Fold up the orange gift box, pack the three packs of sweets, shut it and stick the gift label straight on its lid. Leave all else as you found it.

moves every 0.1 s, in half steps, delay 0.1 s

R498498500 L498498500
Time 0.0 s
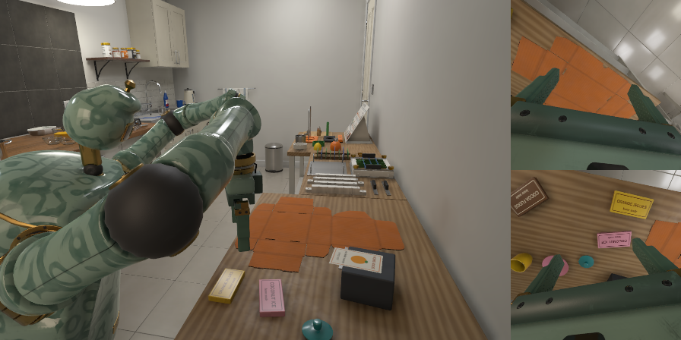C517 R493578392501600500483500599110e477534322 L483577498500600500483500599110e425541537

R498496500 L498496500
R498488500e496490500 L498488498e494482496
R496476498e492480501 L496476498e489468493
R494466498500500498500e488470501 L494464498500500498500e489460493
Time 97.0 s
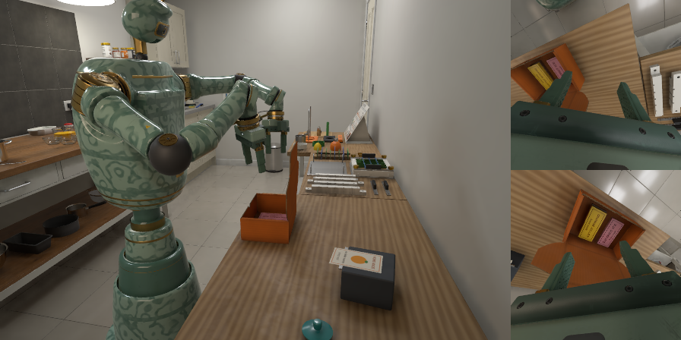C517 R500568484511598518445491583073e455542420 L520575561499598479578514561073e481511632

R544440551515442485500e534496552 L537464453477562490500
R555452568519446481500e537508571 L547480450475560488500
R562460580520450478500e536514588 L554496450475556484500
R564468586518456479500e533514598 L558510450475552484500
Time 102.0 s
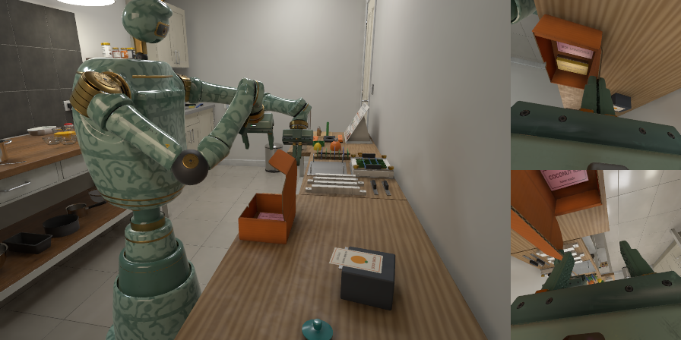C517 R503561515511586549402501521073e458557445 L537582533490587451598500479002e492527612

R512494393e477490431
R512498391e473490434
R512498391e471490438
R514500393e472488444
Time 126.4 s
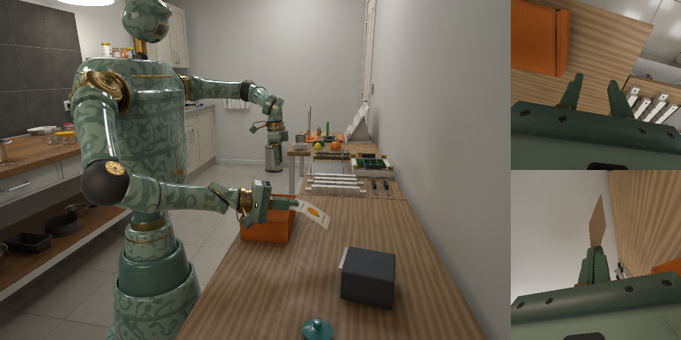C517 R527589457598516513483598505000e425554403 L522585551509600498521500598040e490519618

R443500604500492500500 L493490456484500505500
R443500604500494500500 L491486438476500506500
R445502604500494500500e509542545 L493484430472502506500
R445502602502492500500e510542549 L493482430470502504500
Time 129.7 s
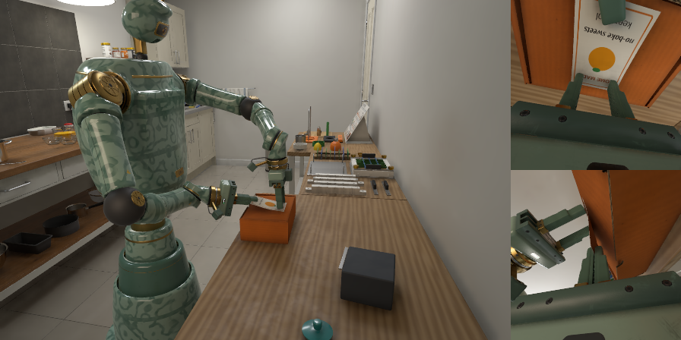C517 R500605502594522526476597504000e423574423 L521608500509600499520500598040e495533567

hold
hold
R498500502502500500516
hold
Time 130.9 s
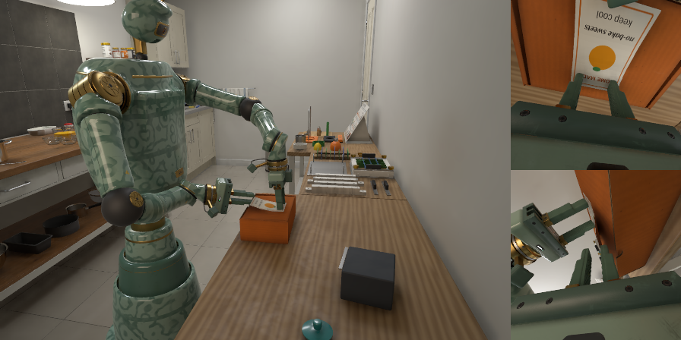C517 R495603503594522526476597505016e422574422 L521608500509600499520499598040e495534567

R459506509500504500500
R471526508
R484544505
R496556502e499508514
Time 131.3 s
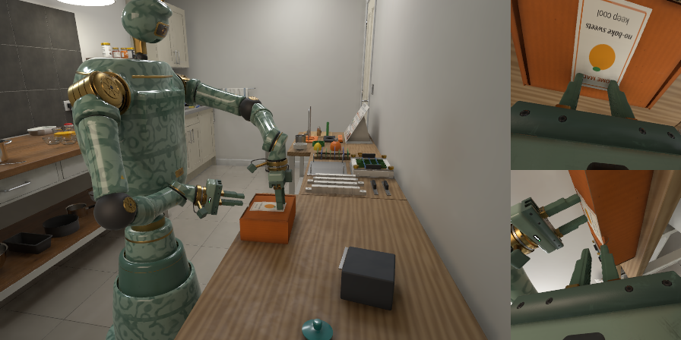C517 R487606505595522524476597505016e417577424 L521608500509600499520499598040e495534567

R506554498e507506514 L492504501
R516540497 L480504503
R516524497 L470504506
L467504508
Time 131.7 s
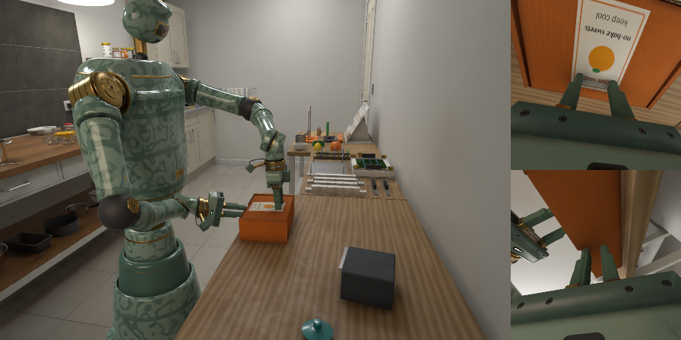C517 R489616505595521524477597505016e417579427 L519609501509600499520499598040e495534568

R504504498 L468502506
L468502506
L468502506
L468502506
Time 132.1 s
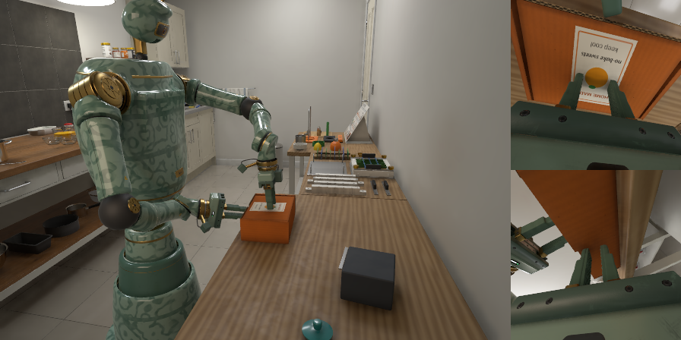C517 R490617504595522524477597505016e417579427 L512609502509600498520500598040e496534570

L466502506
L466502506e503492508
L469500508
L470500506
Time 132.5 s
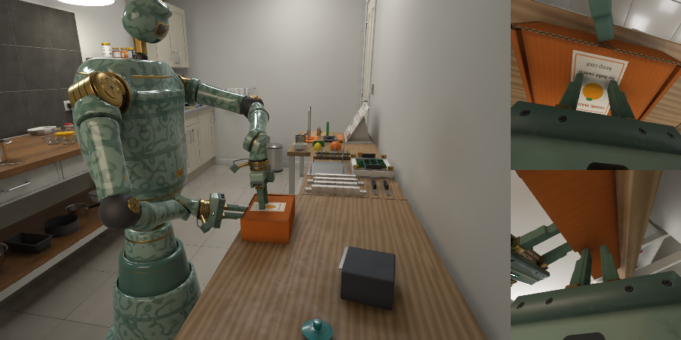C517 R490617504595522524476597505016e417579427 L506609503509600498520500598040e496533572

L472500506
L470500506
L476500506
hold
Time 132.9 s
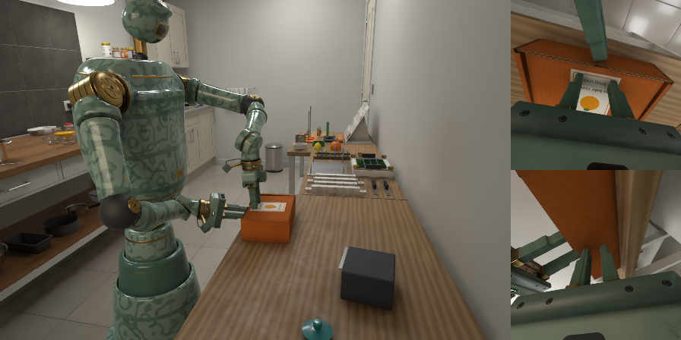C517 R490617504595522524476597505016e417579427 L499609504509600498520500598040e497532574

hold
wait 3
R500498502
L500498498
R500500502
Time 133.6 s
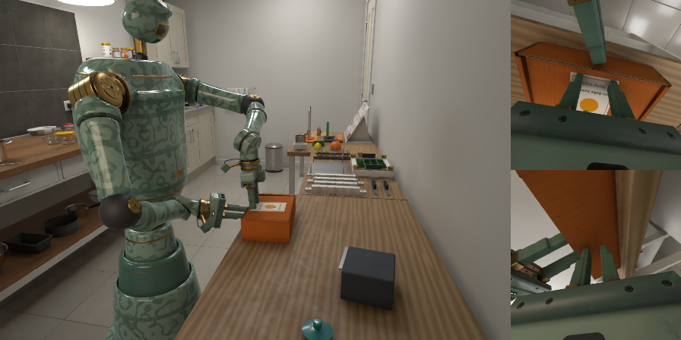C517 R490617504595522524476597505016e418579427 L499609505509600498520500598040e497532574

hold
hold
L498506500
L498510500
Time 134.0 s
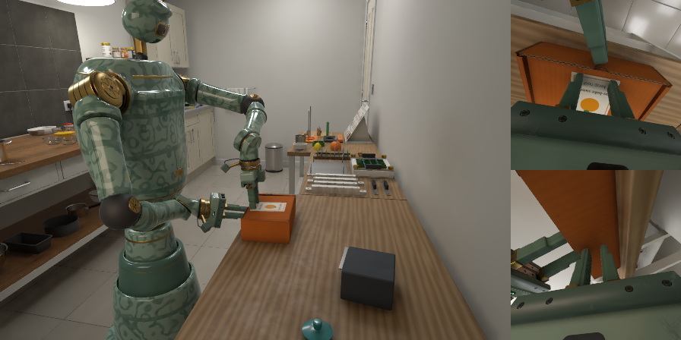C517 R490617505595522524476597505016e418579427 L499609504509600498520500598040e497532574

hold
hold
L508494499
L520484497
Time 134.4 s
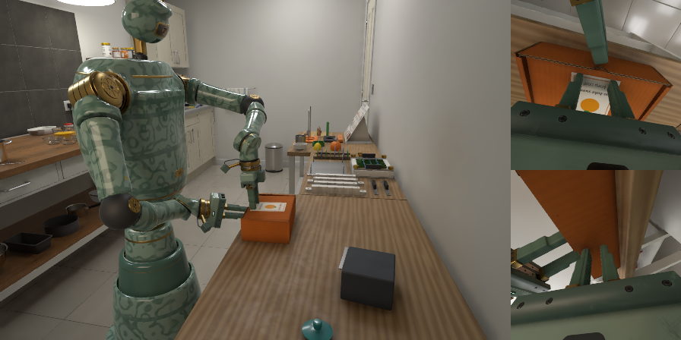C517 R490617505595522524476597505016e418579427 L499609504509600499520499598040e497532573

L536482493
L545488491
L547498491
L541506491
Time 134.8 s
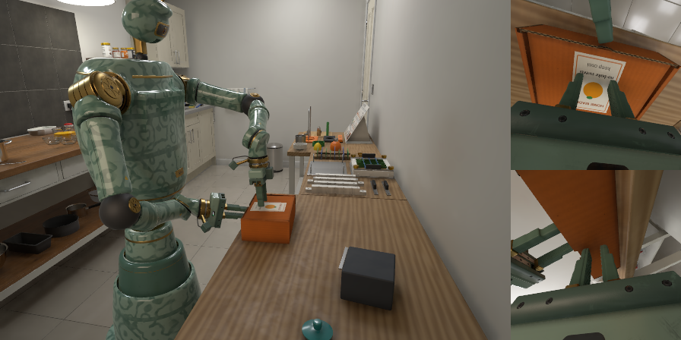C517 R490617505595522524476597505016e418579427 L507607503509600499520500598040e497531573

L524512494
L508516497
L500512500
hold
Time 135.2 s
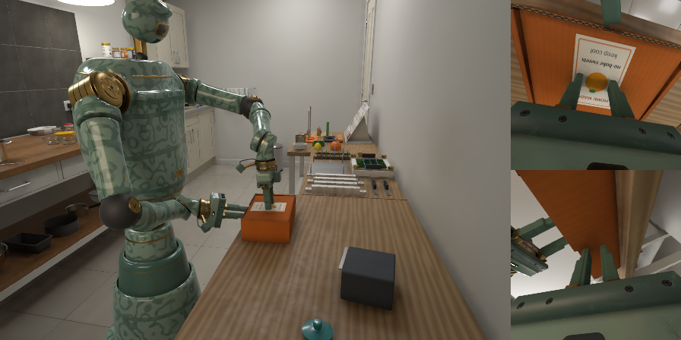C517 R490617505595522524476597505016e418579427 L512609502509600499520500598040e496533570

hold
R485488481 L500474502
R471478458500500502500 L500444506
R469466432500500504500 L502434522
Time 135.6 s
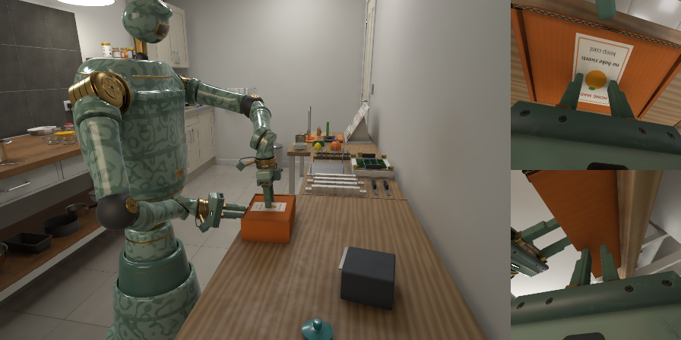C517 R488615502594522524476597505016e417578426 L512605502509600499520500598040e496532571

R476460418500500506500e476448422 L501444542500500498500
R481454411501500508500e478434415 L505456572
R483454407503500510500e472424418 L507464594500500496500
R489452407503500510500e470414422 L508468606
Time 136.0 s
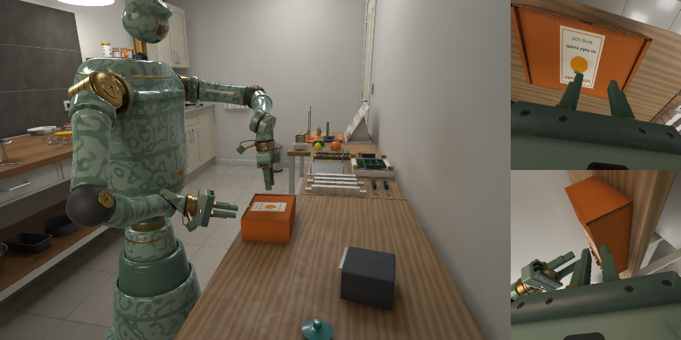C517 R483607484593528525470595506016e411568409 L513594513510599498520500598040e499523581

R499450408503498510500 L506470608500500496500
R509450409503496512500 L508472608500500496500
R518452410501494514500 L508472610500500496500
R524452412501494516500 L508470610500500496500
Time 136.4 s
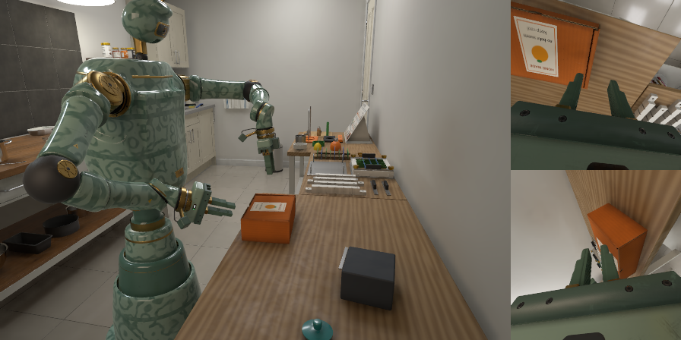C517 R483596464590535527462592507016e404548394 L514588536514599497520500598040e496518605

R528450414501492516500 L508470608
R532448413501492516500 L508470608502500496500
R530452420503494516500 L507474602502500496500
R516468451503496510500 L505484564
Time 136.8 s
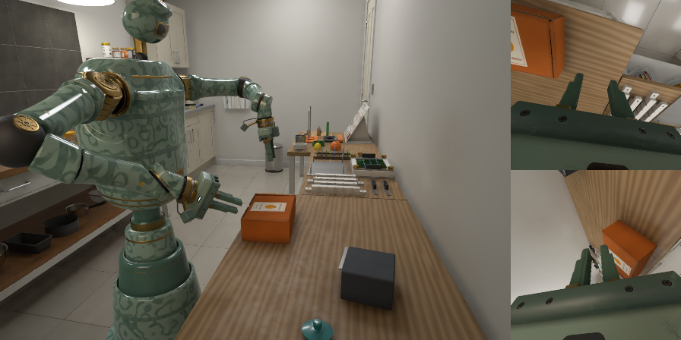C517 R489585445583546532450586506016e396528386 L515581559517598496520500598040e486515626

R505488484 L502494524
R502500498
hold
hold
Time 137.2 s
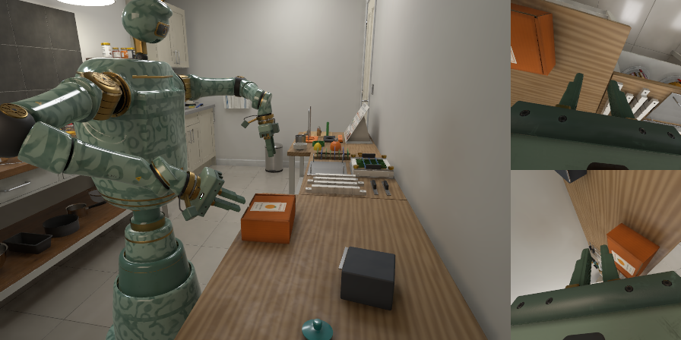C517 R491583441581548533447585506016e394523386 L516580565517598497520500598040e480514633

hold
hold
hold
hold
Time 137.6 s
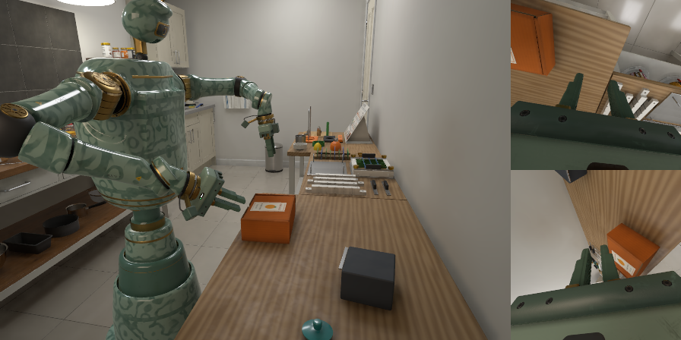C517 R491583441581548533447585506016e394523386 L516580565517598497520500598040e481514633

hold
hold
hold
hold
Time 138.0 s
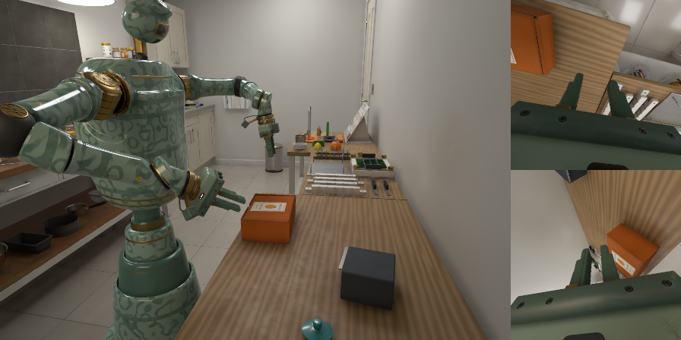C517 R491583441581548533447585506016e394523386 L516580565517598497520500598040e481514633

done
